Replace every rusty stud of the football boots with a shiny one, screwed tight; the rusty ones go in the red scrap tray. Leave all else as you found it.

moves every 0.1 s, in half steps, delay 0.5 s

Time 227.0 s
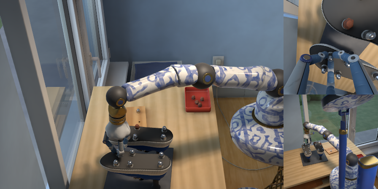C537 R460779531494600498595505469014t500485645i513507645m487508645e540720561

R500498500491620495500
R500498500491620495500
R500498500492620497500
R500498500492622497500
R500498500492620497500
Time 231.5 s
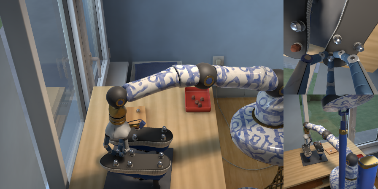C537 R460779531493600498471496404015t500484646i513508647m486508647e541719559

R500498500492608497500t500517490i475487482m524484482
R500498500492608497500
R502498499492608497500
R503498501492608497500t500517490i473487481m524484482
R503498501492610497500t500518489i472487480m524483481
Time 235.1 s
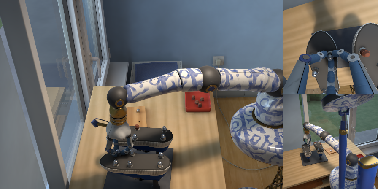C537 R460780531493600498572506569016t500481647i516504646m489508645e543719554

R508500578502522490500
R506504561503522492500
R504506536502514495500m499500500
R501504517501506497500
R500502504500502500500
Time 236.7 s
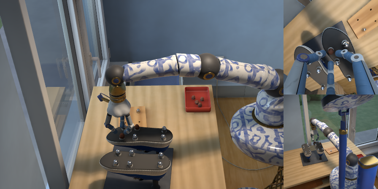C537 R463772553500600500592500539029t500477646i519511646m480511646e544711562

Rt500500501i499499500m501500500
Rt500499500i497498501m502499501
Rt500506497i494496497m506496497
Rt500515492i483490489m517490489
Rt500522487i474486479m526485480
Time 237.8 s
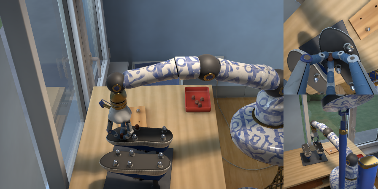C537 R463779553500600500592500538012t500486645i511506645m488507645e544711561

R503498501500382500500
R503498501500382500500
R503498501500382500500
R501498502500384500500i476486482m524488483
R501498502500382500500
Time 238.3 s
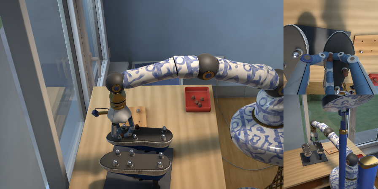C537 R463779553500600500530500595011t500486645i510507645m487506645e543711564

R501496502501382502500
R501496502503384501500
R502496504502382499500
R502496504500382500500
R502496504500384500500
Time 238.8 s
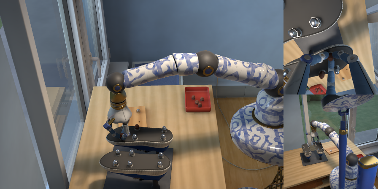C537 R463779553500600500438500578011t500486645i512506645m489508645e543711567

R502496504500384500500i475486481m523486483
R501496502502384499500
R502496504501384502500
R500496504501384502500
R500496504501384502500
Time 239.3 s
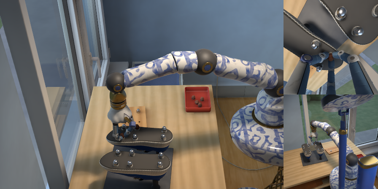C537 R463779553500600500402500481011t500486645i512506645m489508645e542711570

R500496504502384499500
R502496504502384499500t500514492i480489486m518488487
R501496502501384502500t500505497i493496496m507496496
R500496504501382502500t500499500i501500500m501500500
R499496503500382500500t500499500i502500500m500501500
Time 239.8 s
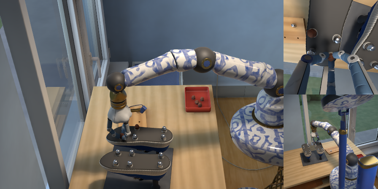C537 R463779553500600500471500404011t500487645i512507645m489508645e542711574

R501498502500400500500t500498500i502500500m500501499
R501498502500480500500t500498500i502500500m500501499
R503494501500568500500t500495500i505502500m498502499
R502494499500612500500t500494501i505502501m497502500
R500494500500620500500t500495501i505502501m496502500
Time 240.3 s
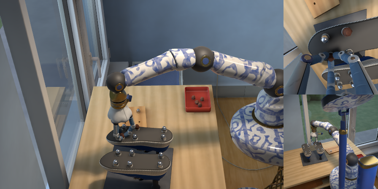C537 R463779553500600500578500437015t500486645i512509646m486509646e540713577

R499496498500622500500t500497501m497501501
R499498498500622500500m499500501
R500498500498622501500i501501500
R500500500497622499500t500499500m500499500
R500500500497620499500
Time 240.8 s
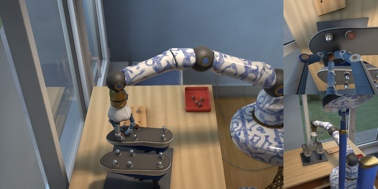C537 R463778554500600500567500426023t500481645i517510646m483511646e541712576

R502500499500620500500
R502498499500620500500
R500498500500622500500
R500500500500622500500
R500500500498622501500
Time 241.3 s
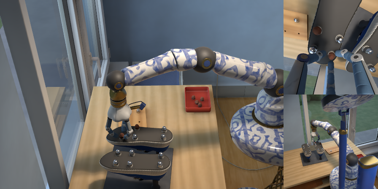C537 R463778554500600500462500408029t500478646i520511647m480512647e542711573

R500498500498620501500
R500498500498620501500
R500500500500620500500
R500500500500622500500
R500502500498622501500
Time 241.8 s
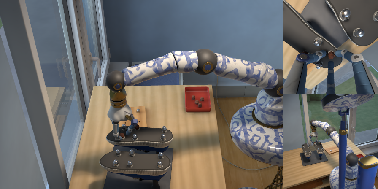C537 R463778553500600501400500505029t500477646i520511647m480511647e543710569

R500502500498622501500
R500502500498620501500
R501506497500620500500t500502500i498499500m502499500
R502506499500620500500t500504500i496498500m504498500
R500502500500612500500
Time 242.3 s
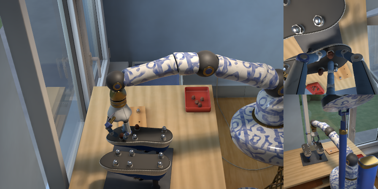C537 R463778553500600500461499592029t500477646i520511647m480511647e543710565

R501500502498572501500t500504500i496497500m504498500
R500500500t500504500i496497500m504497500
R500500500500504500500t500504500i496498500
R500500500t500504498i494497497m506497497
Rt500510495i487493492m514492492
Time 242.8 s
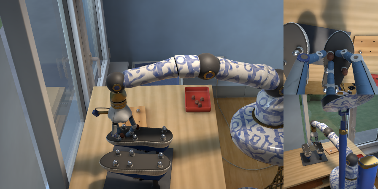C537 R463779553500600500556500583026t500479646i518511647m482511647e544711562

R501500502500492500500t500513493i483490489m519489488
R500498500500450500500t500512494i486491491m516491490
R500498500500406500500t500510495i488493493m514492492
R500498500500384500500
R501498502500380500500t500511495i486493492m515491491
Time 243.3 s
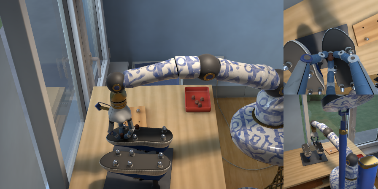C537 R463779553500600500580500561015t500484646i513508646m486508647e544711562

R501498502500378500500t500512494i485492491m516491490
R501498502501378502500
R501498502501378502500
R501498502502380499500
R501498502502380499500m515491491
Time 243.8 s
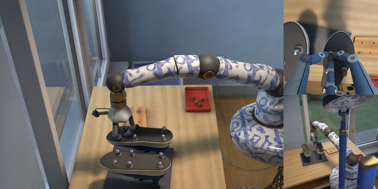C537 R463779553500600500523500597013t500485645i512506645m488507646e543711564

R503498501500380500500
R502498504500380500500
R502498504502380499500
R502498504502380499500
R502498504500378500500
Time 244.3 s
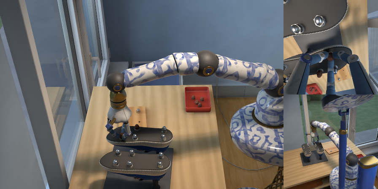C537 R463779553500600500430500571012t500485645i512506645m488507645e543711567

R502498504500380500500
R502498504501378502500t500511495m514489491
R502498504501378502500
R500498504502380499500
R500498504502380499500
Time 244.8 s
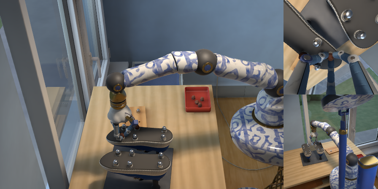C537 R463779553500600500405500468012t500485645i512507645m488508646e542711570

R500498504500378500500t500508496i489493494m511491493
R500498504501378502500t500503499i496498498m504497498
R500498504501378502500t500499500i501500500m500501500
R500498504503380501500t500499500i501500500m499500500
R501500502502396499500t500498500i502500500m500500499
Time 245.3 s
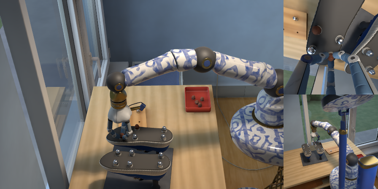C537 R463779553500600500498500400012t500486645i512507645m488508646e541712574

R501498502500478500500t500497500i502500500m500501499
R500496500500566500500t500494500i505502500m498503499e503500501
R500492500500612500500i505502500m497503499
R500494500500622500500t500496501m496502500
R500496500498622501500t500498501i503501501m498501501
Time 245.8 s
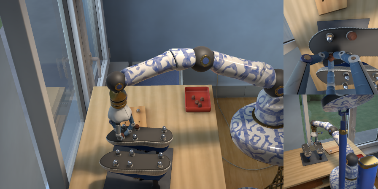C537 R463779554500600500588501453017t500485646i513509646m484509647e540712577

R502498499498622501500
R502498499499620498500t500499500
R500500500499622498500
R499500498500622500500
R500500500500620500500
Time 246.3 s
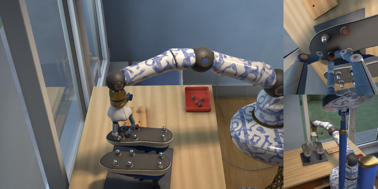C537 R463778554500600501539501408028t500478646i518511646m481512646e541711576

R502498499498620501500
R500500500498622501500
R500498500498620501500
R500500500499620498500
R500500500499622498500
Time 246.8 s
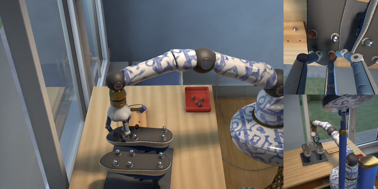C537 R463777554500600501443500418030t500477646i519511647m480512647e542711573

R500500500500620500500
R500500500500620500500
R502498499498622501500
R500500500498622501500
R500502500500620500500
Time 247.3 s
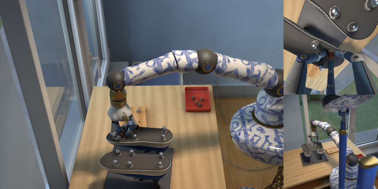C537 R463777554500600500404500527030t500477646i520511647m480512647e542711569

R500504500500620500500
R500506500500620500500t500502500i497499500m503498500
R502504499500620500500t500504500i495498500m505497500
R500502500500612500500t500504500i495497500m505497500
R500502500500572500500t500504501i495497500m505497500
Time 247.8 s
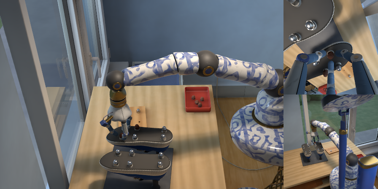C537 R463777554500600500471500596030t500477646i520511647m480512647e543711566

R500500500500528500500t500504501m504497500
Rt500503500i499499500m501499499
Rt500503498i495497497m506496497
Rt500506496i490494494m510494494
Rt500507496i489494494m512493494
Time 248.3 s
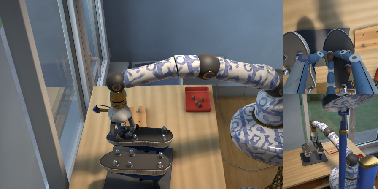C537 R463779554500600500571500570022t500480646i516510647m484510647e543711563

R500498500500472500500t500508496i489494494m512492493
R500498500500426500500
R500498500501392502500m512493493
R500498500501380502500t500509496i488493493m514492492
R500498500500378500500t500510495i486492492m515491491
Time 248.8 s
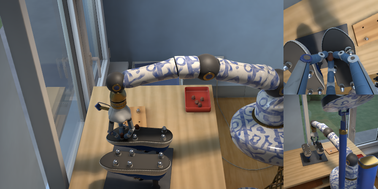C537 R463779553500600500580500561015t500484646i512507646m487508647e543712562

R501498502500380500500t500512494i484491491m517490490
R501498502500380500500m516490490
R503496501502378499500i484492491
R500498500502378499500
R503498501500378500500
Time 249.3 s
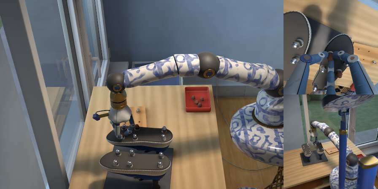C537 R463779553499600500512500599014t500484646i512507646m487508646e543711564

R503496501500380500500
R503498501500378500500
R502498504502378499500
R502498504502380499500i483493490m514489491
R502498504502380499500
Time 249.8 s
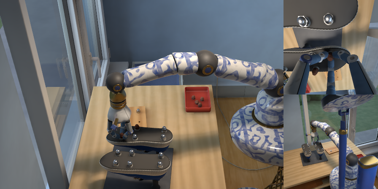C537 R463779553499600500411499545013t500484646i513506646m489508646e543710568

R502498504500380500500
R502498504500380500500
R502498504500380500500
R502498504503378501500
R500498504503378501500
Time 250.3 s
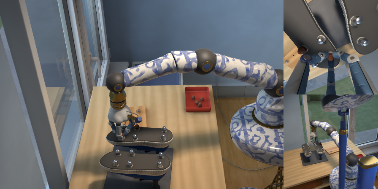C537 R463779553500600500421500438013t500485645i512507646m488508646e542711572

R500498504500380500500t500505497i491495495m508494495
R500498504500380500500t500499500i500499500m501500500
R500498504501378502500i501500500m499500500
R500498504501378502500t500498500i502500500m499500500
R500498504500434500500t500498500i502500500m499500499
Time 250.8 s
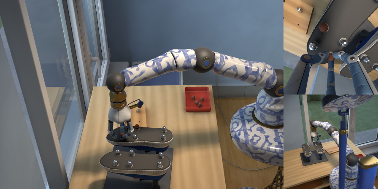C537 R463779553500600500521500402013t500485645i512507646m488508646e541712575

R501496502500528500500t500497500i502501500m500501499
R502494499500596500500t500496501i505503500m498503499
R500494500500618500500t500496501i505503500m497502499
R500496500499620498500
R500498500499620498500t500498500m498500500
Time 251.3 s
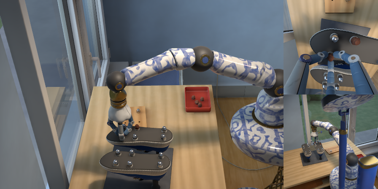C537 R463778554500600500592500462019t500483645i514508646m483510648e540713578

R500498500500620500500
R500500500500622500500t500499500i501500500
R500500500500620500500
R500498500500622500500
R500498500500620500500
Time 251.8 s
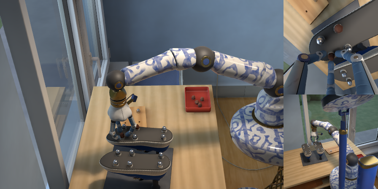C537 R463777554500600500518500402029t500478646i519511646m480512646e541711575

R500498500498622501500
R500500500497620499500
R500500500497620499500
R500500500500620500500
R502500499500620500500
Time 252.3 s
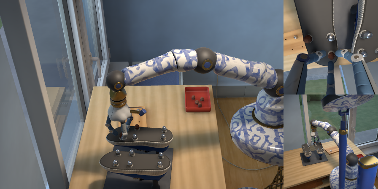C537 R463777554500600501419500442030t500477646i520511646m480512646e542711571

R500500500500622500500
R500500500500622500500
R500500500500620500500
R502500499498620501500
R500502500498622501500
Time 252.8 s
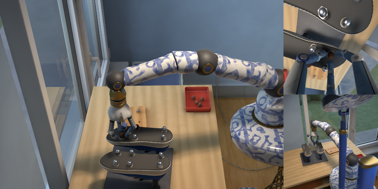C537 R463777554500600500407500537030t500477646i520511646m480512646e543710569

R500504500500622500500
R500506500500620500500t500504500i496498500m504498500
R500504500500620500500
R500502500500568500500t500504500i496498500m504498500
R501500502500474500500t500504500i496498500m504497500
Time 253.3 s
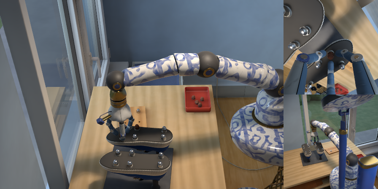C537 R463778553500600500504500600030t500477646i520511646m480512646e543710565

R501500502500404500500t500504500i496498500m504497500
R501498502500380500500t500501499i498499499m502499499
R500498500500378500500t500505497i494496496m506496496
R500498500501378502500t500510495i488493493m512493493
R501498502501380502500t500513494i485491491m515492491
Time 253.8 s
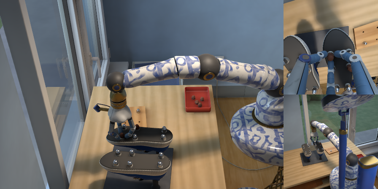C537 R463779553500600500562500578020t500482646i516509646m484509647e544711563

R501498502502378499500e494502520
R501498502502378499500
R501498502500380500500
R501498502500380500500
R501498502500380500500m513492492
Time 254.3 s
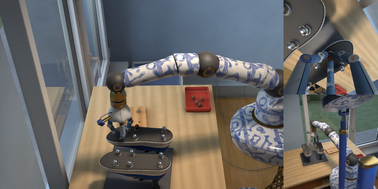C537 R463779553499600500458500591013t500484645i512508645m488507645e543710566

R501498502500380500500
R501498502502380499500
R501498502502380499500
R502498504500380500500
R502498504500380500500
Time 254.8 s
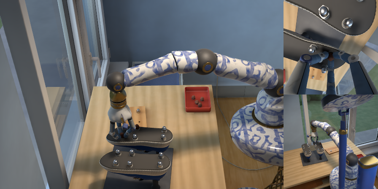C537 R463779553500600500401500512013t500485645i512508645m488507645e542710570

R502498504501380502500
R502498504501378502500t500509495i486489491m513491492
R502496504500378500500
R502496504502378499500
R502496504503378501500
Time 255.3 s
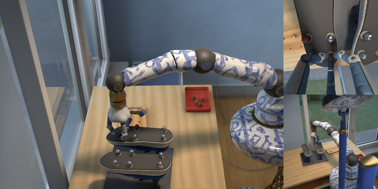C537 R463779553500600500445500416013t500486645i512508645m488508645e541711573

R502496504501380502500
R500496504500380500500
R500498500500406500500t500511495i486492492
R499500498500452500500
R502500499
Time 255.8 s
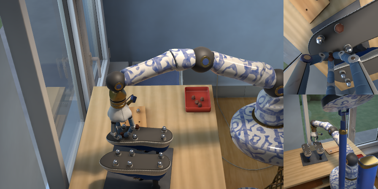C537 R463778553500600500552500414013t500486645i512508645m488508645e541712576

hold
hold
R501486502
R505470506500504500500
R519460522500524500500
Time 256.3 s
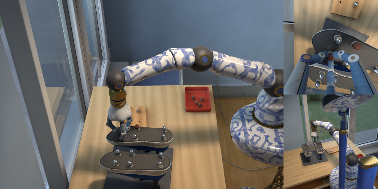C537 R463778554500600500597500474013t500485645i513507645m489507645e540713578

R535460541500546500500
R553472566500558500500
R568488583500560500500i485493491m512491492
R576498592499560498500
R578504592499560498500
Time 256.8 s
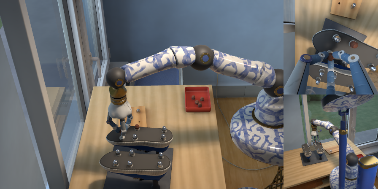C537 R465773555500600500595500467013t500485645i513507645m489507645e542709580

R576510592499560498500
R576516592499558498500
R576520592499558498500
R575520591501560497500
R575520591501560497500
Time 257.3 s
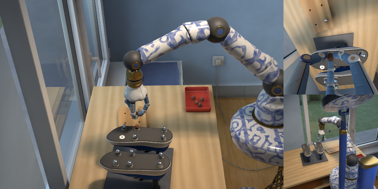C537 R480770574499600500568501426012t500485645i512507645m488507645e556690591

R574522591499558498500
R575522593499558498500
R574520591501558497500
R576520592502560499500
R576522592500560500500
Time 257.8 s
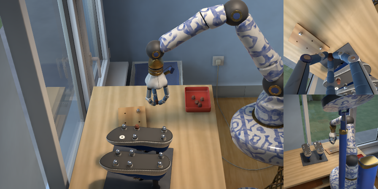C537 R501775599499600500518500402012t500485645i512507645m488507645e573677598

R576522592500558500500
R575522591501558497500
R576522592501560497500
R574522591500560500500
R570520584500558500500
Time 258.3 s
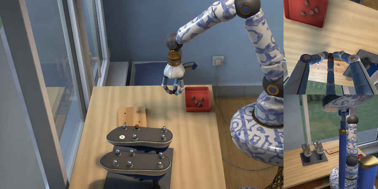C537 R521781623499600500463500407012t500485645i512507645m488507645e584672602

R562520575502558499500
R549522559501558497500
R535522541501556497500
R521516526502538499500t500512494i486493492
R508508512500516500500
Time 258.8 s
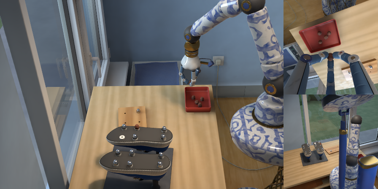C537 R543787649499600499417499444012t500485645i512507645m488507645e590672609

R504504503500504500500
hold
R500500500
hold
hold
